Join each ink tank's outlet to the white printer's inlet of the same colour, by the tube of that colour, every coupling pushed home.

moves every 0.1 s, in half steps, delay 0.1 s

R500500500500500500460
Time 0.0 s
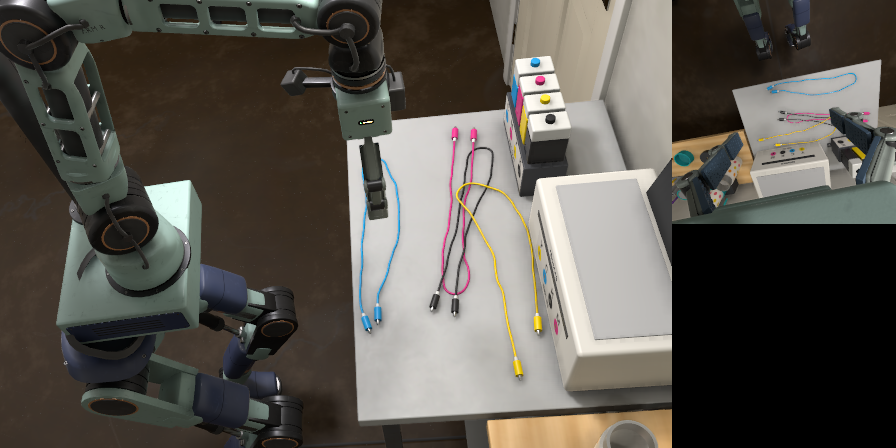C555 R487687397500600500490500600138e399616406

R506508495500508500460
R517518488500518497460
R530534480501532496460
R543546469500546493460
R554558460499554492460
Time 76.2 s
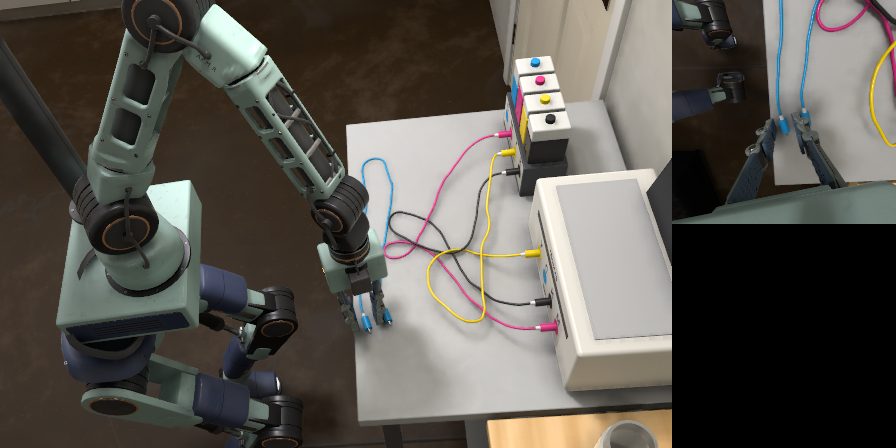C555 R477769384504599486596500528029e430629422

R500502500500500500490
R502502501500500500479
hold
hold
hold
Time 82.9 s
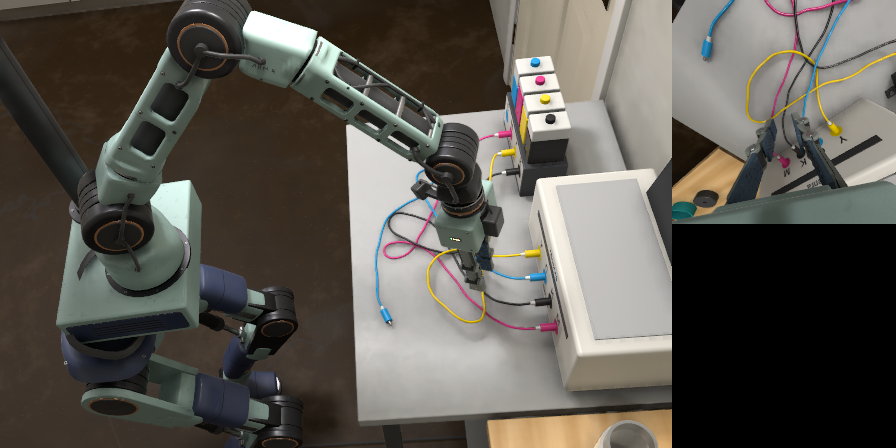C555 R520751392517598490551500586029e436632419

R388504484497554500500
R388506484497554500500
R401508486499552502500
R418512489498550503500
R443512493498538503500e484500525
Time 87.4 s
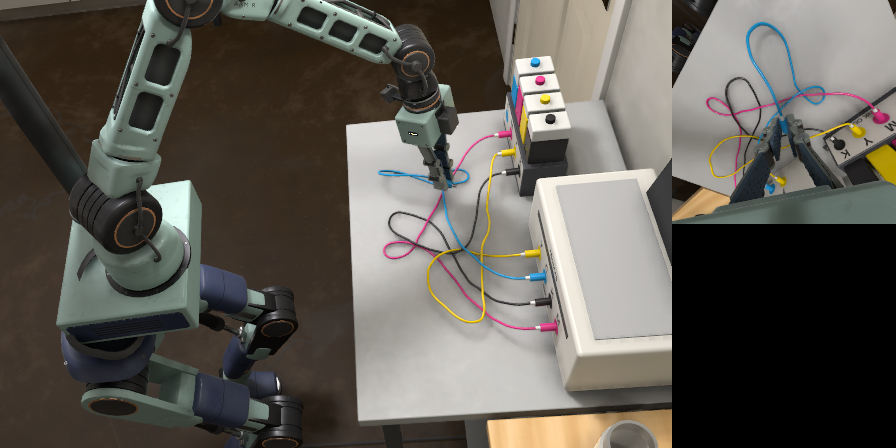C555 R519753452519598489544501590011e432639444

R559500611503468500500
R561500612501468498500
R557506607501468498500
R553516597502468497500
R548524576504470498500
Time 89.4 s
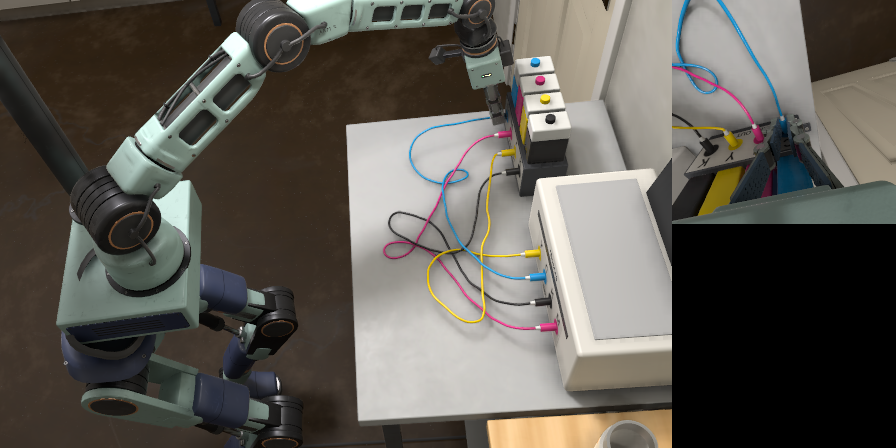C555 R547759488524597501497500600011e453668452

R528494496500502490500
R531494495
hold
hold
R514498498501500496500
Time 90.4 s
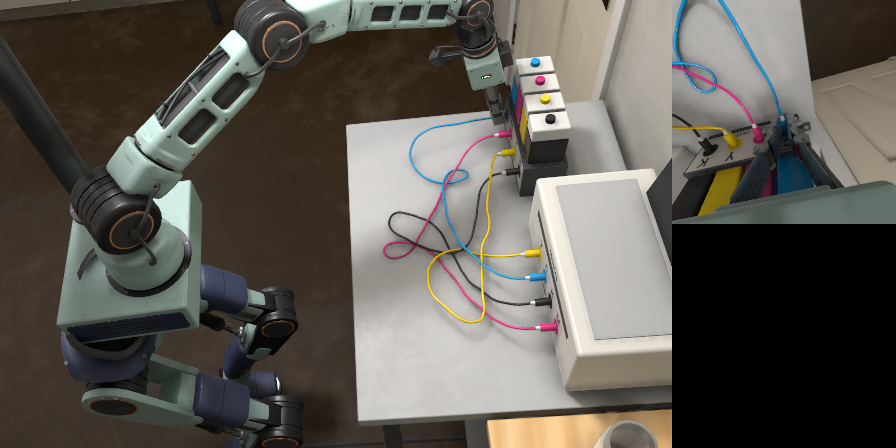C555 R546759488524597501497500600011e453667452

hold
R497500498500500500516
hold
hold
hold
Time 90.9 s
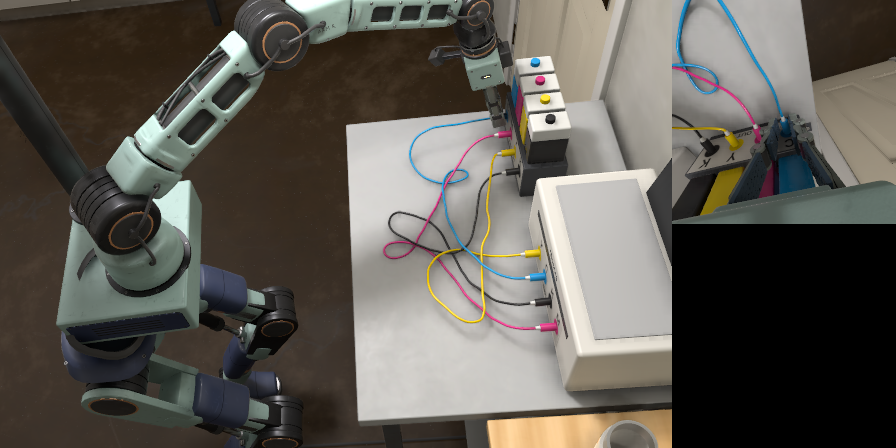C555 R546759488524597501497500600028e452667452

R499498502
R499482502
R497466498
R496464489
R493476472499500502500
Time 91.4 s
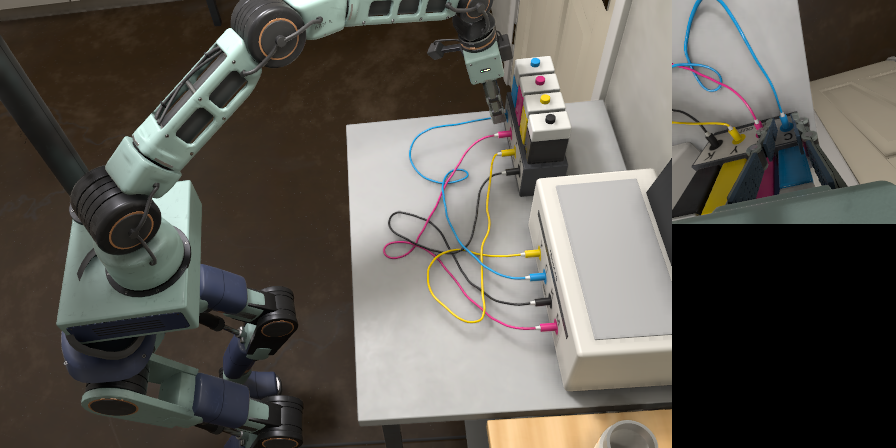C555 R545754487524597501497500600027e451664451

R497488443e493468482
R501496418499500502500
R504500414500500503500
R506502422499502504500
R507510448
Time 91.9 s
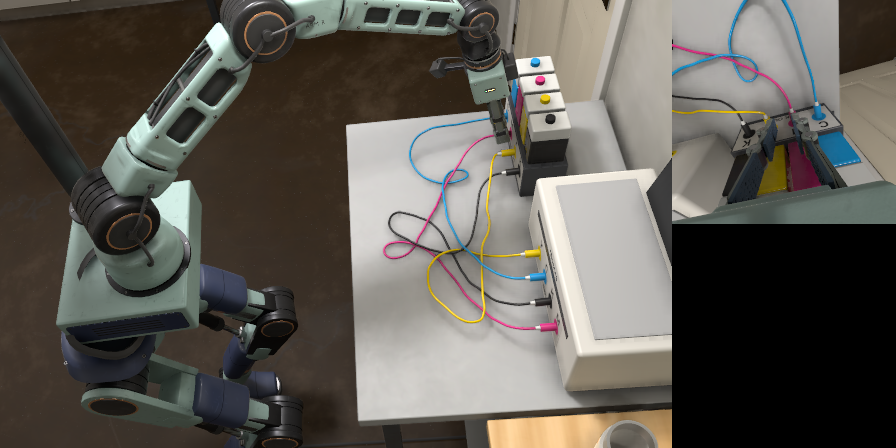C555 R546752468522598500498500600027e451656443

R506518475
R507530490
R506536499
R503524500
R500508500
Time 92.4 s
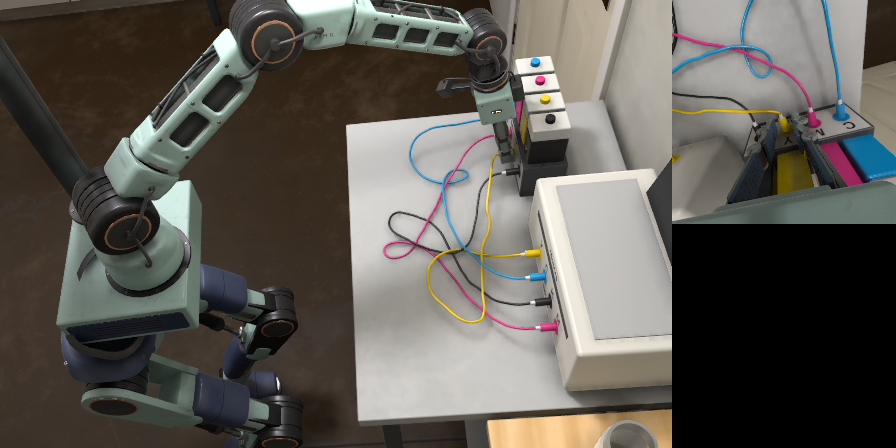C555 R547759465521598500498501600027e453659442

hold
hold
R500500500500500500472
hold
hold
hold
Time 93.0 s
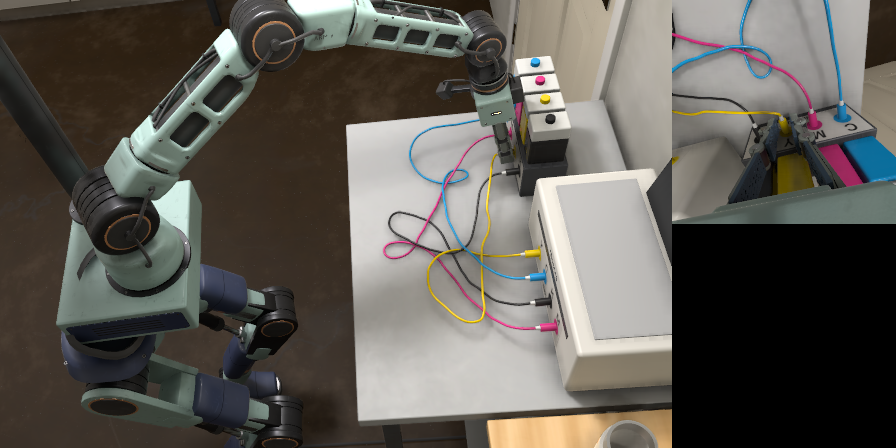C555 R547759465521598500498501600013e453658443

hold
hold
hold
hold
hold
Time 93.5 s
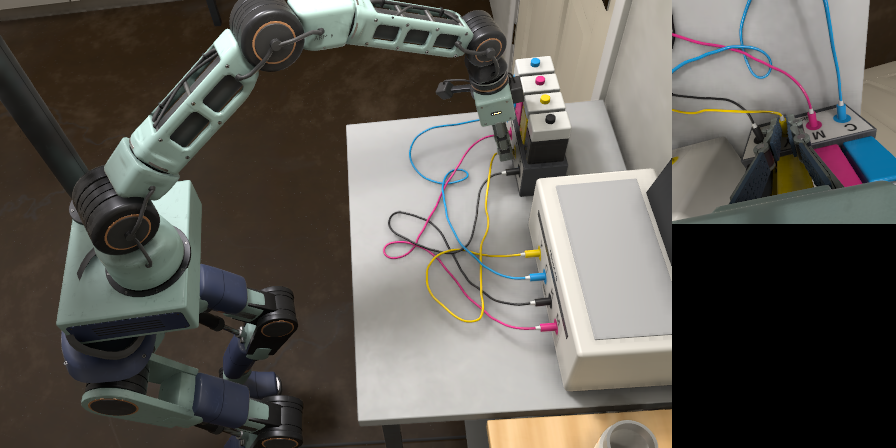C555 R547759465521598500498501600011e453658443

R508498499500500497500
R514498498501500496500
R520498497500500493500
R522496497500500493500
R527496497500500493500
R530496497500500490500
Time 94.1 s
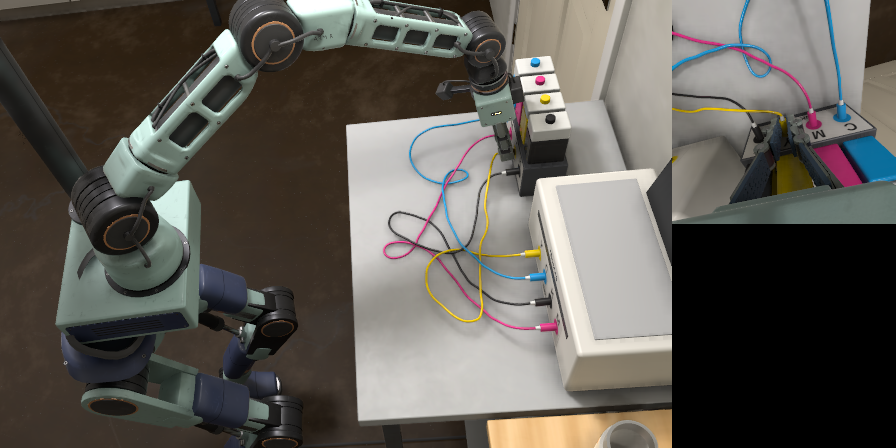C555 R547759465522598500498501600011e453659442

hold
hold
R514498498501502496500
R500500500500502500500
R497500500500500500500
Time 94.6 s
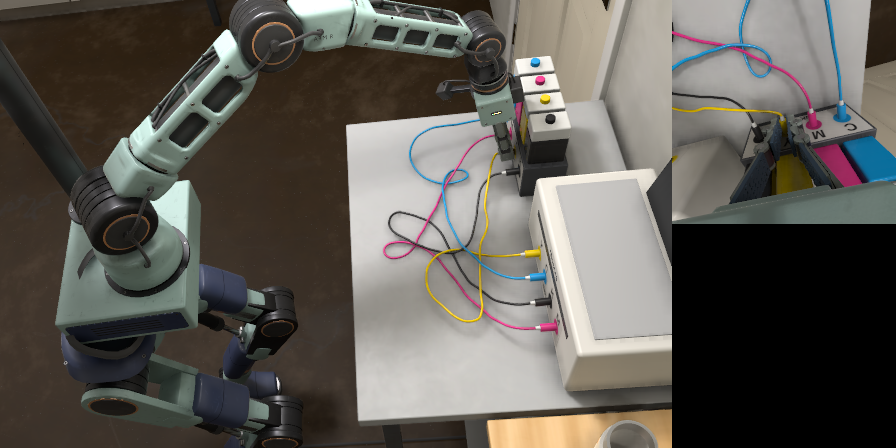C555 R547759465522598500498501600011e453659443

R497500500
hold
hold
R497500500499500502524
hold
hold
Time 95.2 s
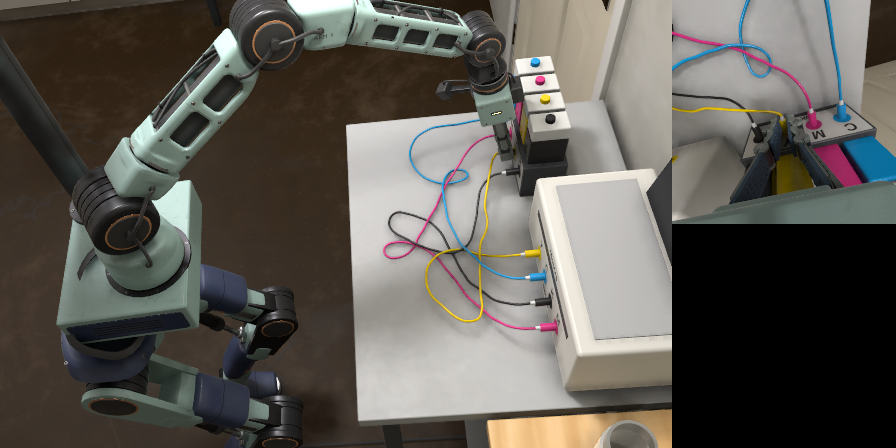C555 R547759465522598499498501600014e453658443

hold
R500500500
hold
R498492499
R496476499
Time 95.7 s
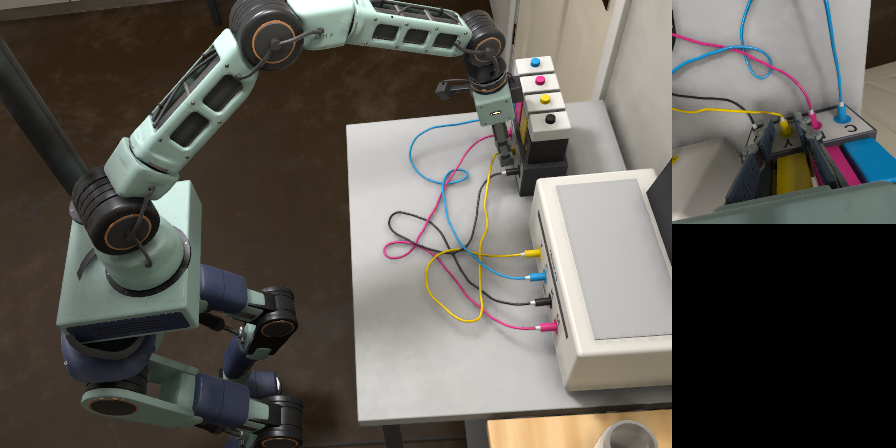C555 R546759465522598499498501600035e453658443

R486458499
R472444501
R453436500
R434430498
R421426496
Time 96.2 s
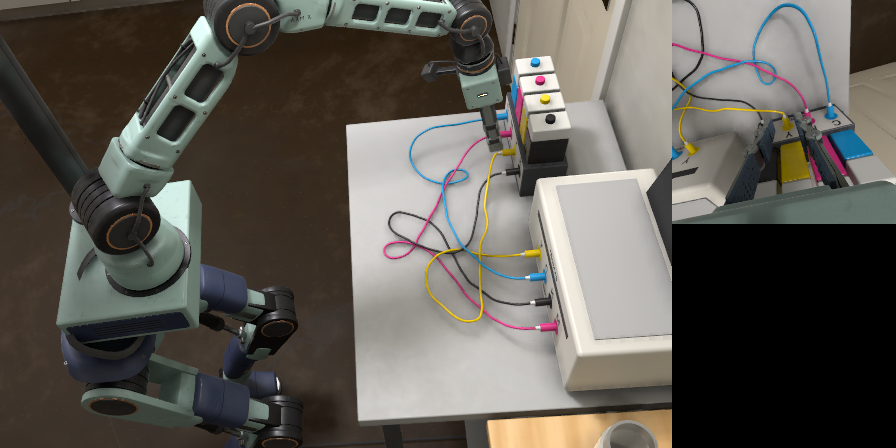C555 R537744465522598500498501600035e442645441

R418428496
R431442496
R447458498
R468476499
hold
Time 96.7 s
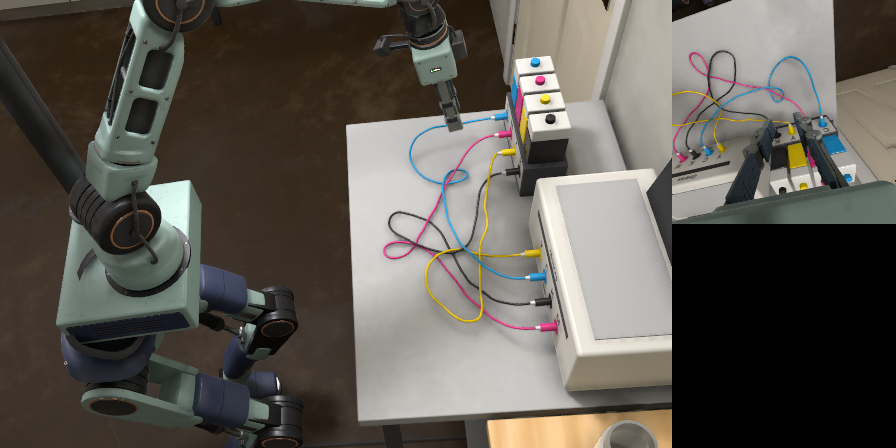C555 R520730464522598500498501600035e427632436

hold
hold
R499500502
hold
hold
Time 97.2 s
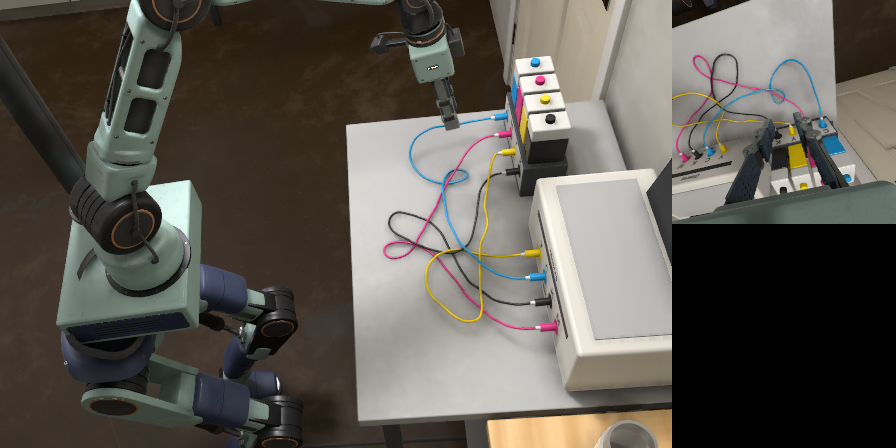C555 R520730464522598499498501600035e427632436

hold
hold
hold
hold
hold
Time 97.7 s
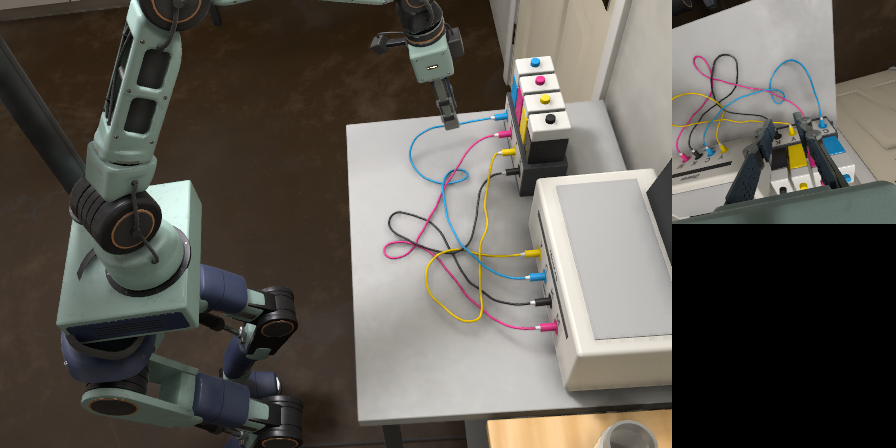C555 R520730464522598499498501600035e427632436

hold
hold
hold
hold
hold
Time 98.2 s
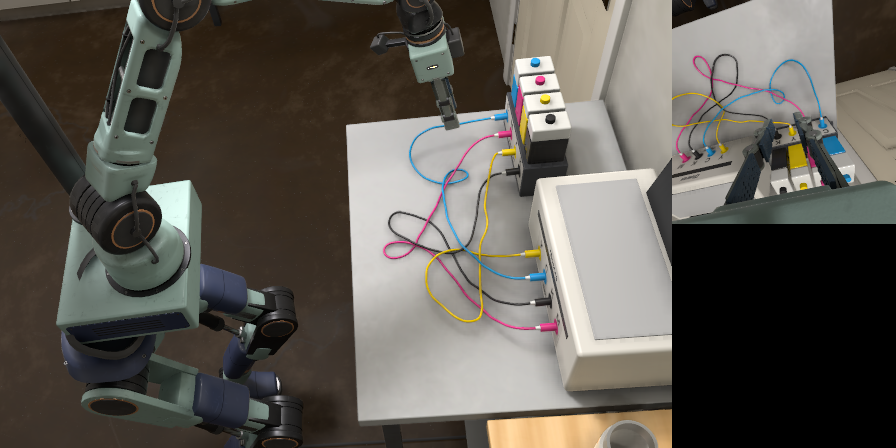C555 R520730464522598499498501600035e427632436

done
